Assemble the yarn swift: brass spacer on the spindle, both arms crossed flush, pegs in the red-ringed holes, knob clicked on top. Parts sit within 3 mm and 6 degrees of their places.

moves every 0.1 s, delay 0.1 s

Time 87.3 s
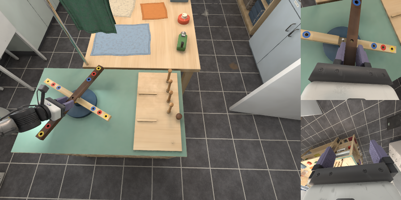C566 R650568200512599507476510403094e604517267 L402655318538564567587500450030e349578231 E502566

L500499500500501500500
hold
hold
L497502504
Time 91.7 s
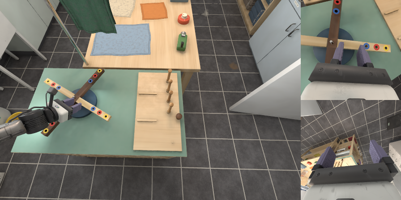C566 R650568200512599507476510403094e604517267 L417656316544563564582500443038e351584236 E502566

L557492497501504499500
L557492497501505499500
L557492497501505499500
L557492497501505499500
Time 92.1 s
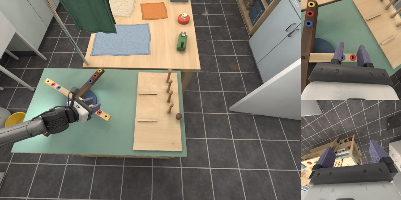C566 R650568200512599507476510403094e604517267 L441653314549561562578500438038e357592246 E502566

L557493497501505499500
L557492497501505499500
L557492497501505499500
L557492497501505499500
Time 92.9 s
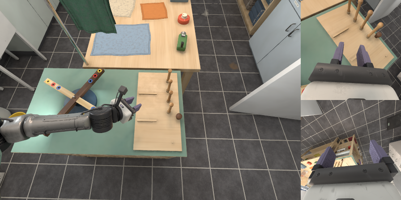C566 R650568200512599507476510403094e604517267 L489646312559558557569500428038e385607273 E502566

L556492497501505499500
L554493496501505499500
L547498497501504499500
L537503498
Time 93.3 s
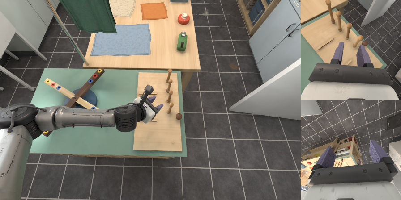C566 R650568200512599507476510403094e604517267 L512643310563556553564500423038e403611283 E502566

L522507498500501500500
L510507499
L501505500
hold
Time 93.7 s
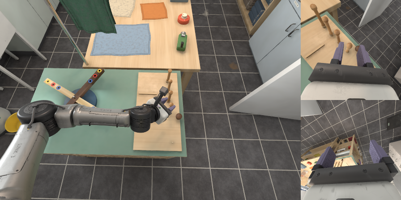C566 R650568200512599507476510403094e604517267 L520646310564556552563500422038e409614284 E502566

hold
hold
hold
L502506501
L504514503
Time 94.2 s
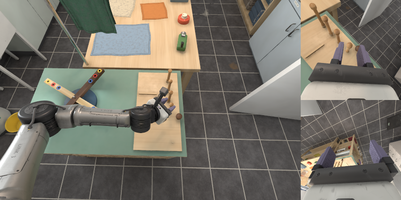C566 R650568200512599507476510403094e604517267 L521647310564556552563500422038e409614283 E502566

L507525506
L508532508500500499500
L508532508e511519491
L508528506e511517492
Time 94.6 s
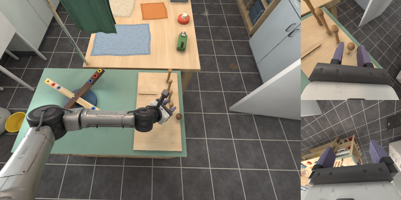C566 R650568199512599507476510403094e604517267 L524659313565556552563500422038e413620281 E502566

L506524506
L505520505
L504515503
L503511502
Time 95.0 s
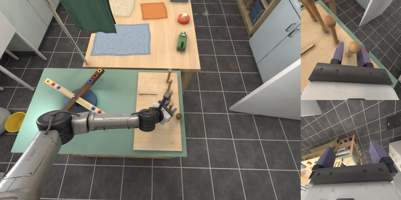C566 R650568200512599507476510403094e604517267 L526667315565556552563500422038e417624279 E502566

L502509502
L502507501
hold
hold
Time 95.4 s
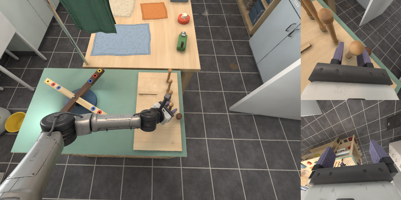C566 R650568200512599507476510403094e604517267 L527670315565556552563500422038e418626278 E502566

L500500501500500500462
hold
hold
hold
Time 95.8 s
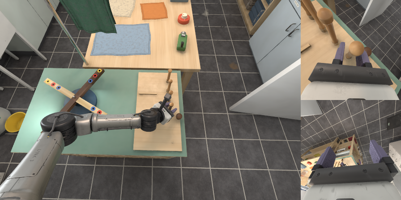C566 R650568200512599507476510403094e604517267 L527670315565556552563500422023e419626278 E502566

hold
hold
hold
hold
L500493500
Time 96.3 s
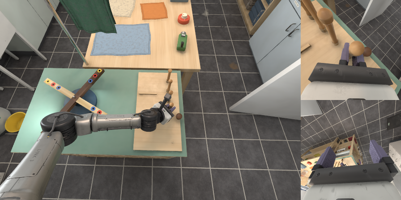C566 R650568200512599507476510403094e604517267 L527670315565556552563500422013e419626278 E502566

L498486500
L492480502500499500500
L483480504500496500500
L467483508500493500500
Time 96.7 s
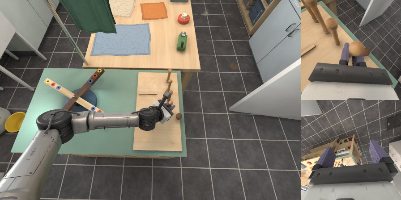C566 R650568200512599507476510403094e604517267 L524663316563556554565500424013e415622280 E502566

L452490511500490500500
L443494513500488500500
L443495513500488500500
L443494513500488500500
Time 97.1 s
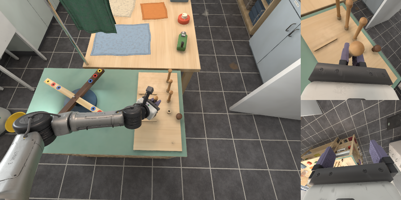C566 R650568199512599507476510403094e604517267 L505660320556556562575499433013e402620276 E502566

L442494513500487500500
L442494513501487500500e465492478
L443494513501488500500e467491478
L443494513500488500500
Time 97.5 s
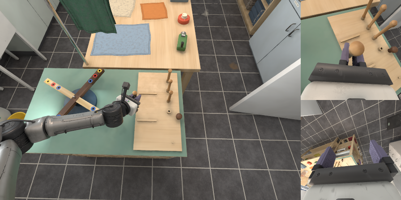C566 R650568199512599507476510403094e604517267 L478657327542555572586500450013e383615266 E502566

L442494513500488500500
L442494512500487500500
L442495512500487501500
L443494513500487501500
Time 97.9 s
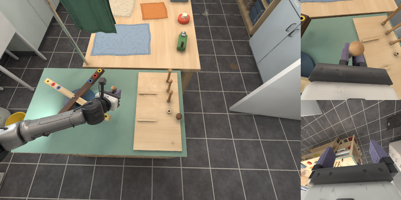C566 R650568199512599507476510403094e604517267 L453654332528555578594500466013e371608258 E502566

L442494513500488500500
L442494512500488500500
L442494512500488500500
L443494512500487500500
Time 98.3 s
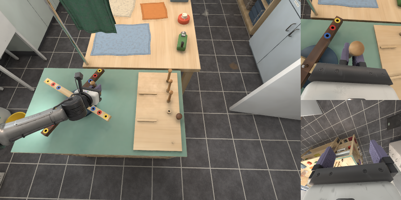C566 R650568200512599507476510403094e604517267 L429651337514555582599500483013e362601250 E502566

L442494512500487500500
L442494512500488500500
L442493512500488500500
L442494511500488501500
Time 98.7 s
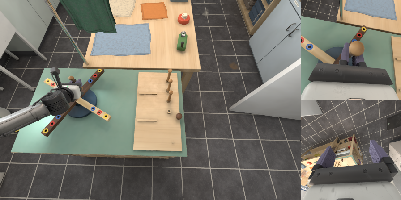C566 R650568200512599507476510403094e604517267 L404649342499556583600500501013e357595244 E502566

L442494511500487501500
L442493512500487500500
L444494511500488500500
L452499509500490500500
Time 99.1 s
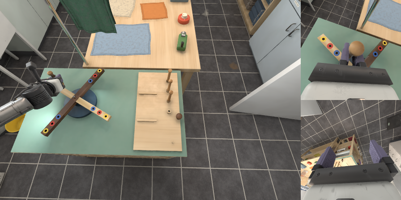C566 R650568200512599507476510403094e604517267 L380646347484556582598500519013e354590241 E502566

L463504507500493500500
L478507504500496500500
L489507502
L497505501
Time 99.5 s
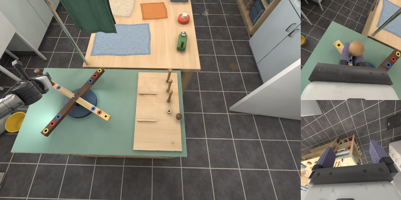C566 R650568199512599507476510403094e604517267 L369649349479556580597500526013e354591241 E502566

hold
hold
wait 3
L496503503
L492507506
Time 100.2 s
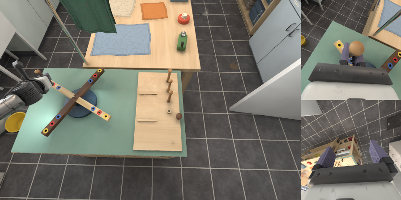C566 R650568200512599507476510403094e604517267 L369649349479556580597500526013e355591241 E502566

L491510507501499500500
L493511505
L496511503500500500500
L498510501499500499500
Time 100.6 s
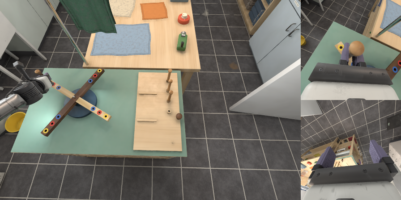C566 R650568200512599507476510403094e604517267 L366653352478555581596500526013e356593243 E502566

L499509501498500497500
L498507501498500496500
L497507502498500496500
L497508501497500496500
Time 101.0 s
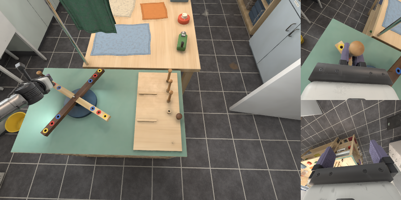C566 R650568200512599507476510403094e604517267 L365657353481558579596496526013e357594245 E502566

L498508501498500497500
L499507501499500498500
hold
L499503500
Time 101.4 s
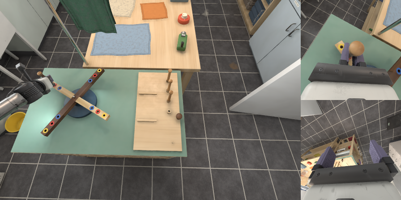C566 R650568200512599507476510403094e604517267 L365660353484561578596492526013e358595245 E502566

hold
hold
L499506500
L499509500499500500500
L499510500
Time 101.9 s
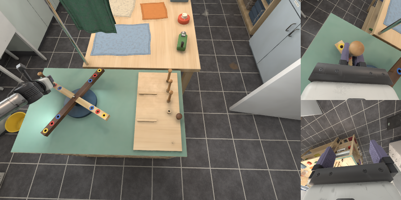C566 R650568200512599507476510403094e604517267 L365661353484561577596492526013e358595246 E502566

L499508500
L499506499
L499505499
hold
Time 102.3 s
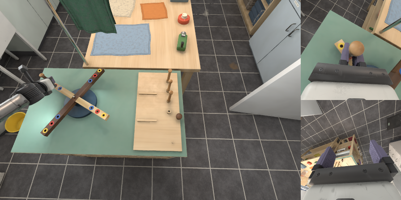C566 R650568200512599507476510403094e604517267 L365663353485562577596491526013e358596246 E502566

hold
L499499499501500503500
L500494499502500504500
L500492499503500505500
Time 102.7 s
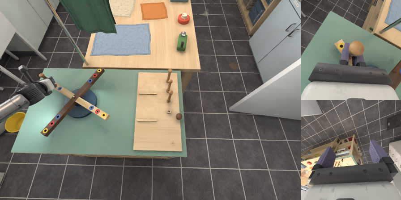C566 R650568199512599507476510403094e604517267 L365662353483561578596493526013e358596246 E502566

L501492499503500505500
L501494499502500504500
L501495500502500503500
L501496500
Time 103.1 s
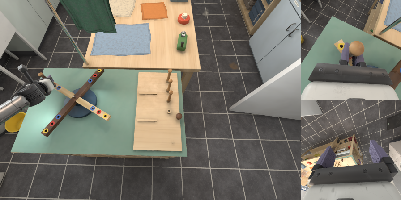C566 R650568200512599507476510403094e604517267 L365659352479557580597498526013e358596244 E502566

L501497500501500502523
hold
hold
hold
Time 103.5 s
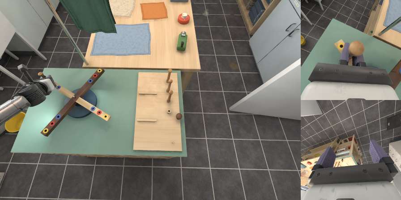C566 R650568200512599507476510403094e604517267 L366658352478555580597500526013e357596244 E502566

hold
hold
hold
hold
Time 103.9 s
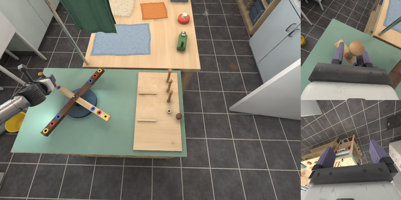C566 R650568200512599507476510403094e604517267 L366658352478555580597500526036e357596244 E502566

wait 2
L501496495
L503491489
L504486484
L507483481500500500503
L513483481500501500500
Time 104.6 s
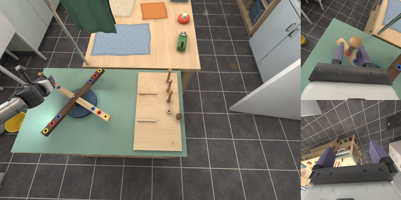C566 R650568200512599507476510403094e604517267 L367654347478555580597500526036e354592239 E502566

L522485483500503500500
L536490488500507500500
L548494493500510500500
L555498495499512500500
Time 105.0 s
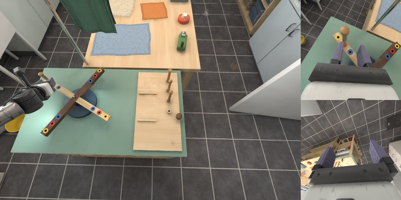C566 R650568199512599507476510403094e604517267 L378648341484555582598500520039e353590237 E502566

L556498496499512500500
L556498495500512500500
L557497496500512500500e509509515
L557498495499512500500e510508518
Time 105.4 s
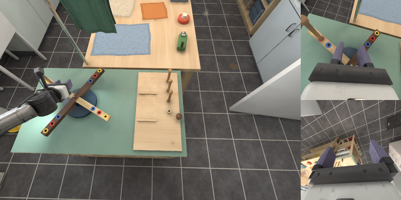C566 R650568200512599507476510403094e604517267 L399648339496556583600501505039e355593240 E502566

L556497496499511500500
L557498494499511500500
L557498495500512500500
L556498495500512500500
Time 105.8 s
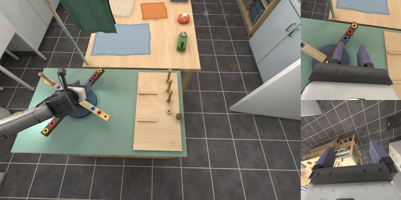C566 R650568200512599507476510403094e604517267 L426646336511557581599501486039e361599250 E502566

L556497495499512500500
L556497494499512500500
L556498494500512500500
L556498494500512500500
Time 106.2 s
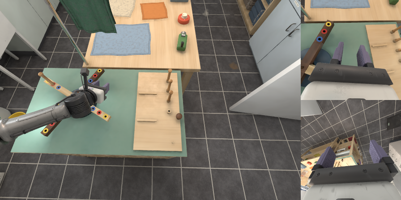C566 R650568200512599507476510403094e604517267 L449645334525558578595501469039e370604259 E502566

L556497495499512500500
L556497495499511500500
L556498494499511500500
L556498493499512500500
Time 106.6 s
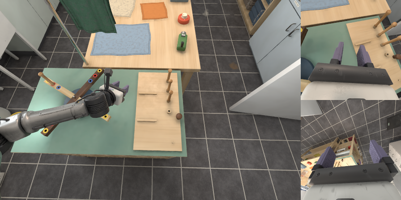C566 R650568200512599507476510403094e604517267 L473644332537558572589501454039e382608270 E502566

L555498494500512500500
L555497494500512500500
L556497493499512500500
L556497494499511500500
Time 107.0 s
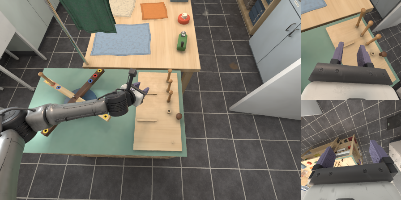C566 R650568199512599507476510403094e604517267 L497643329549559564579501439039e397610280 E502566

L554499494499511500500
L545502495500509500500
L532506496500507500500
L519508497
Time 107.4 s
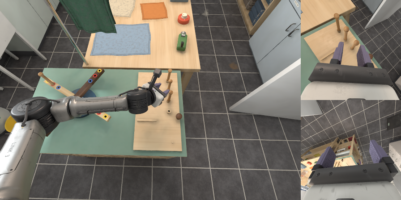C566 R650568200512599507476510403094e604517267 L517644327557559556570501428039e411610286 E502566

L508507499
L502505500
hold
hold
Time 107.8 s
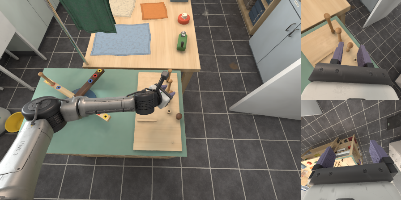C566 R650568199512599507476510403094e604517267 L521646326559559555568500427039e413611287 E502566

hold
hold
L501506501
L503514503
L507525505
